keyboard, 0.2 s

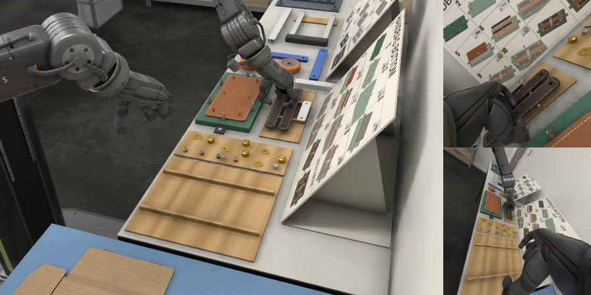R -132 457 659, 0 100 1, 81 -1 59, 39, tips 13 4 97, 13 74 98, 5 37 63, -8 34 55, -18 33 50. L 121 646 1001, 0 100 0, -95 0 32, 14, tips 14 -21 90, 14 -58 91, 5 -37 62, -8 -34 55, -18 -33 50. Base. Camera 663, -1 61 79, 100 2 0

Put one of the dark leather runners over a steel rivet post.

L> d1 f1
